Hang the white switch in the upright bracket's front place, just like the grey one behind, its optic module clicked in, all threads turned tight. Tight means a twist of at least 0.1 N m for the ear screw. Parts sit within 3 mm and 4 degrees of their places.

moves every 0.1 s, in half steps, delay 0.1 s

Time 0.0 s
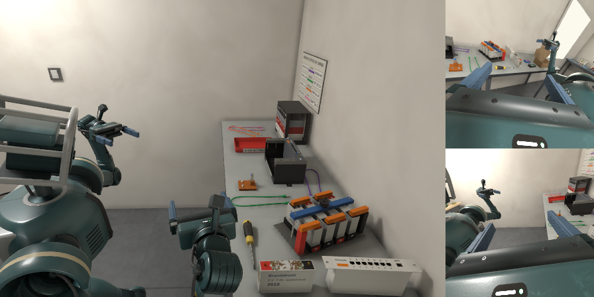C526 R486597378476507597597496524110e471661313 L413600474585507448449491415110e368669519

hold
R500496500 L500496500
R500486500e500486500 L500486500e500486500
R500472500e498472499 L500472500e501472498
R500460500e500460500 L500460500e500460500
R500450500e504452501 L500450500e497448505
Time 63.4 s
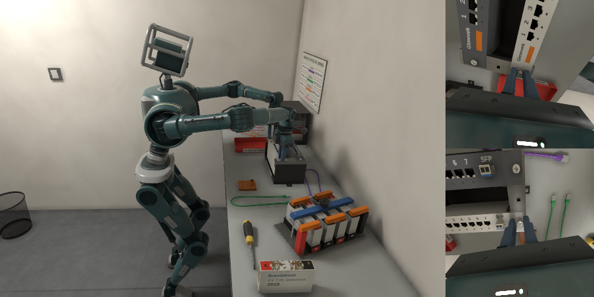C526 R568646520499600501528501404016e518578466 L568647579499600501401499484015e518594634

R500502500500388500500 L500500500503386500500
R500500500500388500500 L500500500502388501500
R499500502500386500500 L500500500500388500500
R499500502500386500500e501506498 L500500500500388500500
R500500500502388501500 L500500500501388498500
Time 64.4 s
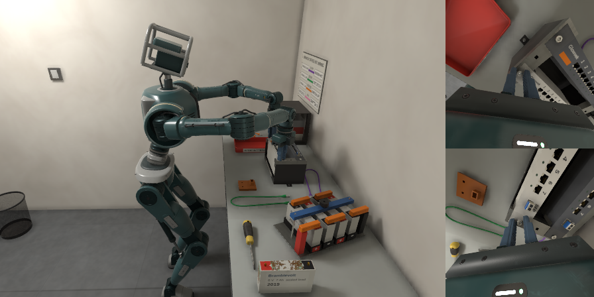C526 R568646520499600502570500572016e518584465 L568647579500600501563501422015e518594635

R500500500500386500500e500502500 L500500500500386500500
R500500500500386500500 L500500500500386500500
R500500500500386500500 L500500500500388500500
R500502500500402500484 L500500500503402500485
R500502500500480500500 L500500500502480501500
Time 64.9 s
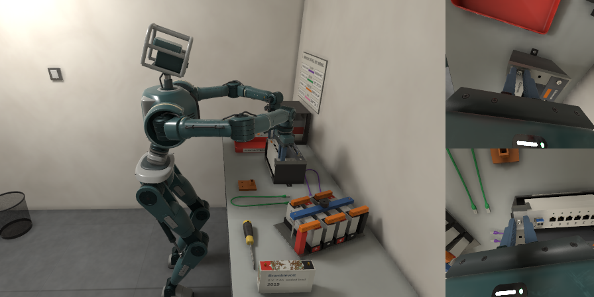C526 R568646520499600501473498596016e518586464 L568647579499600501599500516015e518594634

R499500502500564500500 L500500500500564500500
R499500502500606500500e499490502 L500500500497604500500
R499500502500612500500 L500500500497612500500
R499500502500614500500 L500500500500614500500
R499500502500614500500 L500500500500614500500
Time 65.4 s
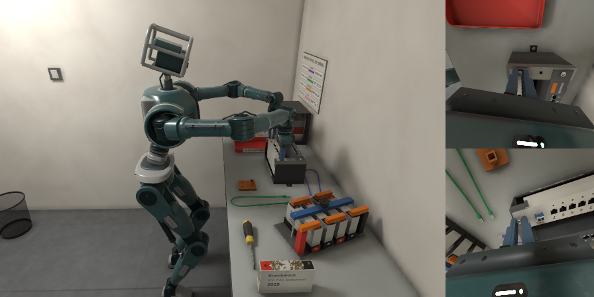C526 R568646519499600501517499599009e518585464 L568647579499600501596501472009e518594634

R500500503500614500500e499486504 L500500500500614500500
R500500503500614500500 L500500500497614500500
R500500503500612500500 L500500500497612500500
R500500503500612500500 L500498500500612500500
R500500503500614500500 L500498500500614500500
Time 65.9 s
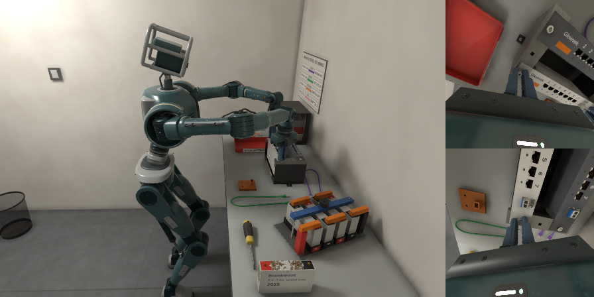C526 R568646519499600501594501535009e518583465 L568647579499600501523501403009e518594634

R500500503500614500500e500484507 L500498500499614502500
R502500504500614500500 L500498500499612502500
R502500504500614500500 L500498500497612500500
R503500502500612500500 L500498500497614500500
R503500502500612500500 L500498500499614502500
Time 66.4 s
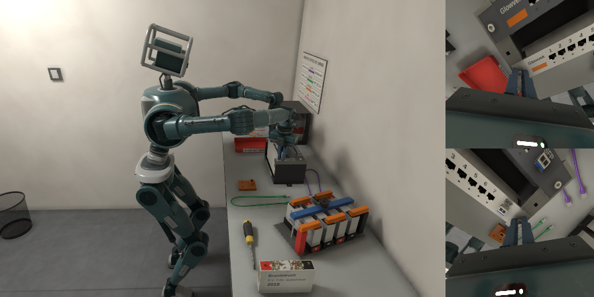C526 R568646519498600501577502436009e518580466 L568647579499600501428501431009e518595634

R503500502498614499500 L500498500500612500500
R503500502500614497500e497480508 L500498500500612500500e500492503
R503500502501614498500 L500498500499612502500
R504500501500614500500 L500498500499614502500
R504500501500614500500 L500498500499614502500
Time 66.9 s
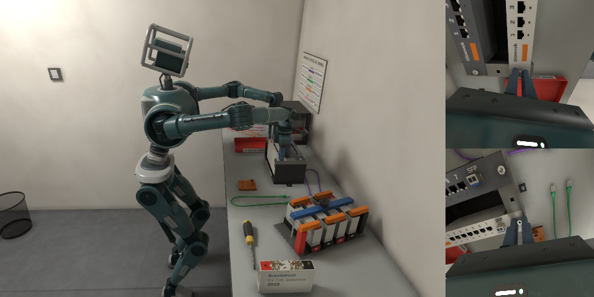C526 R568646520498600501483501401009e517576467 L568647579500600501404499528009e518594634

R504500501498612499500 L500498500499612502500
R503500500498612499500 L500498500499612502500
R503500500498614499500e498478513 L500498500500614500500
R503500500500614500500 L500498500500614500500
R503500500500614500500 L500498500497612500500
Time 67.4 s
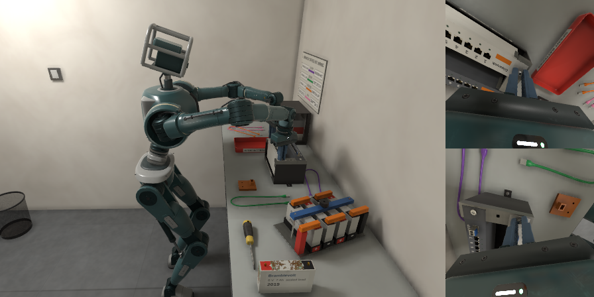C526 R568646520498600501406499465009e517572469 L568647579499600502476498597009e518595634

R503500500498614499500 L500498500499612502500
R503500500498606499500 L500498500500606500500
R501500498500566500500 L500498500500568500500
R501500498500524500510 L500498500500524500510
R501500498500504500506 L500498500500504500506
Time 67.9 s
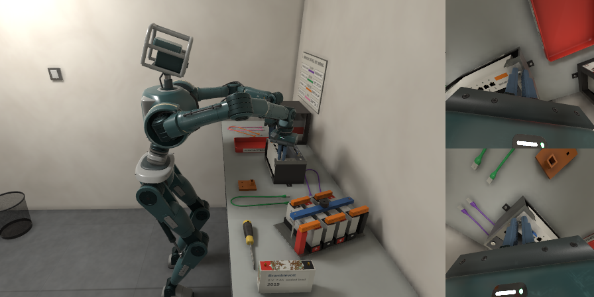C526 R568646520498600501415498552009e516568471 L568647579500600501562499578009e518595634

hold
hold
hold
hold
R500500500500454500500 L500500500500454500500
R500500500500408500500 L500500500500406500500
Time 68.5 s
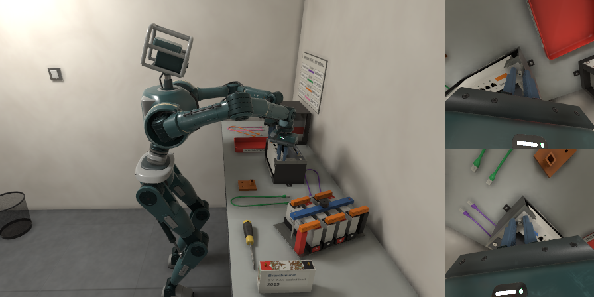C526 R568646520498600501414498551015e516568471 L568646579500600501561499579015e518595634

R500502500500388500500 L500502500500388500500
R500502500500386500500 L500502500500388500500
R499502502500386500500 L500500500500388500500
R500502500500388500500e502512494 L500500500502386501500
R500502500500388500500 L500502500502386501500
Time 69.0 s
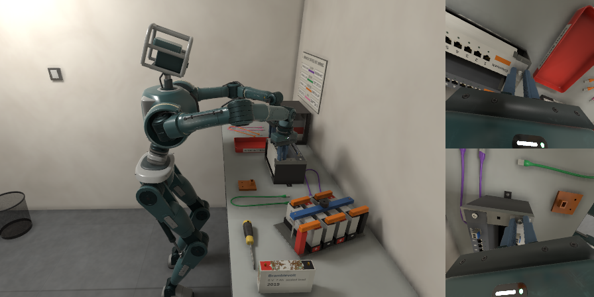C526 R568646520499600501412500452015e517573469 L568647579500600501463499593015e518595634

R500502500500388500500 L500502500501388498500e500492500
R500502500500386500500 L500500500501388498500
R500502500500386500500 L500500500500386500500
R501502498500386500500 L500500500500386500500
R500502500500388500500 L500500500500388500500
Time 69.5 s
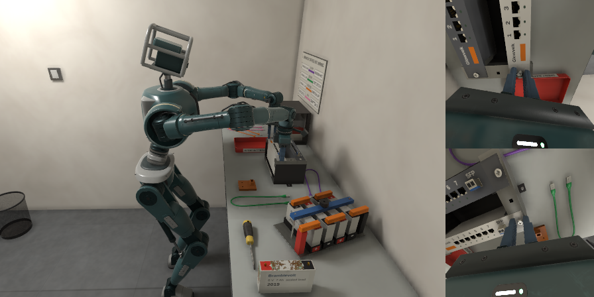C526 R568646520499600501497501400015e517577467 L568647579499600501401499515015e518594634

R500502500500388500500 L500500500501388498500
R500502500500386500500e501506498 L501500498500386500500
R500502500500386500500 L501500498500386500500
R499502502500386500500 L500500500502388501500
R500502500500388500500 L500500500502388501500
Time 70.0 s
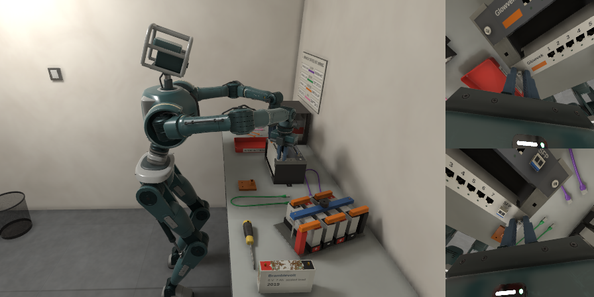C526 R568646520499600501585502447015e518580466 L568647579500600501438500422015e518594634

R501504498500388500500 L500500500501386498500
R500504500500386500500 L500500500501386498500
R500504497500386500500 L502500501500388500500
R501504498500386500500 L503500500500388500500
R502504497500388500500e502502501 L500502500502386501500
